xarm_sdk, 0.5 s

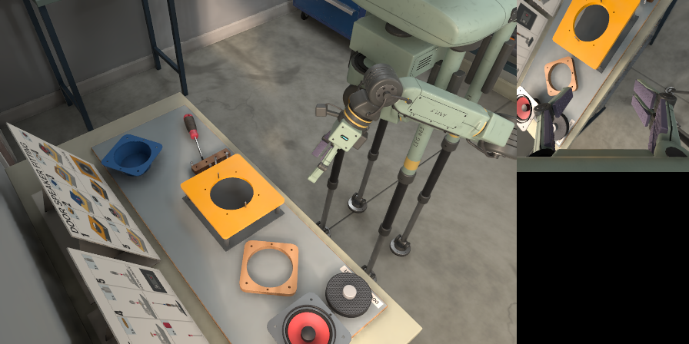R 529 116 165, 44 -18 -88, -78 -55 -28, 96. Base. Camera 1057 568 921, -40 -52 -75, -79 61 0
arm.set_servo_cartesian([529.4, 116.5, 165.2, -162.5, -22.9, -61.7])
arm.set_gripper_position(682)
base.move(0.0, 0.0, 0.0)

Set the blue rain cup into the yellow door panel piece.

arm.set_servo_cartesian([609.7, 15.7, 186.0, -170.5, -30.4, -59.9])
arm.set_gripper_position(244)
base.move(-0.1, -0.1, 0.0)
